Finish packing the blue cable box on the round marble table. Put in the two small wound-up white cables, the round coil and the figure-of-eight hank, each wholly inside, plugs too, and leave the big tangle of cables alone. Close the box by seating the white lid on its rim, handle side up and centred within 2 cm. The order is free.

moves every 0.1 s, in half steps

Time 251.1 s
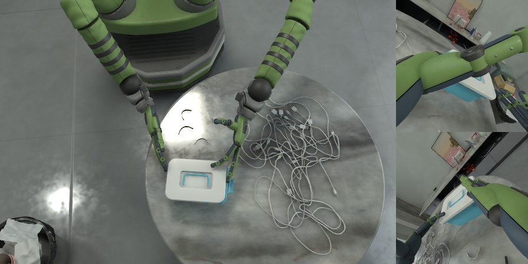C569 R478798364593523473469513406031t562622585i527662612m506674618e395713453 L499800354413542475471496596107t644480546i523389644m500328621e581758477

Rm499496505 Lm508509509
Lm509507507
Lm508505504
Li499501500m505502502
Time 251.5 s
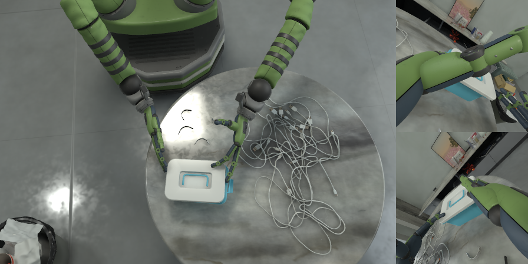C569 R478798364593523472469514406031t562622585i527662612m503675617e395713453 L499801354412542476470494595107t644480546i524389644m508328620e581757477

Lm501501500
Li497502501m496500500
Li497503501m493500500
Rm503495506 Li496503501m491501502
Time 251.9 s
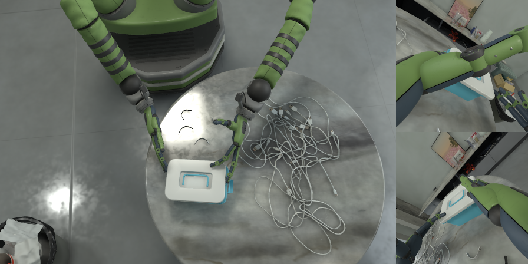C569 R478798364593523473469514406031t562622585i527662612m503675618e395713453 L498801355412542476471494596108t644480546i523390644m504325617e581758476

Lm492503504
Li498502500m495505506
Rm502496504 Li500502500m499507508
Li502501499m503508509
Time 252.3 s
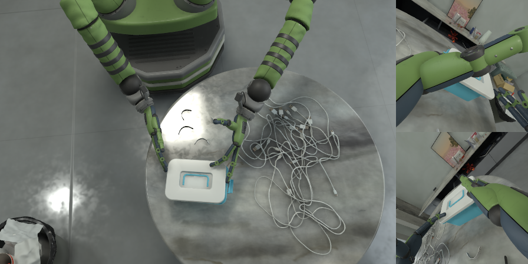C569 R478798364593523473469514406031t562622585i527662612m504674618e395713453 L498801355412542476471495596107t644480546i522391644m501325618e582758476

Rm502496504 Li503499499m506508509
Rm502494505 Li504497499m507506506
Li503495499m506504504
Rm502494506 Li500498500m503503502
